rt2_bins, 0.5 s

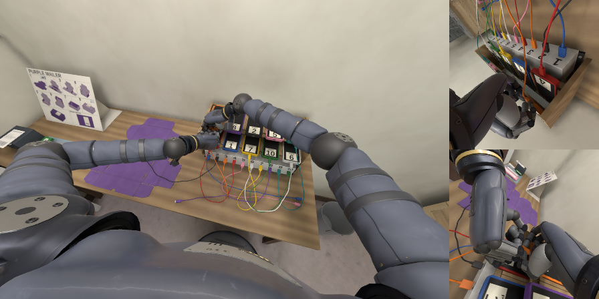R 557 185 163, 0 11 -99, 7 99 11, 1, tips 17 34 107, 19 57 109, 6 45 63, -10 43 56, -22 42 51. L 542 184 175, 95 13 -27, 0 91 42, 6, tips 18 -32 107, 18 -62 108, 6 -43 74, -10 -40 66, -21 -39 60. Base. Head 14 55. Camera 120 17 690, 56 14 -82, 24 -97 0

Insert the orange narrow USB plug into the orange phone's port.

0 131 128 128 128 128 128 255 128 128 128 128 128 128 128 128 128 128 128 128 128 128 128 128 128 128 128 128 128 238 128 128 128 128 128 128 128 128 128 128 128 128 128 128 128 128 128 128 128 128
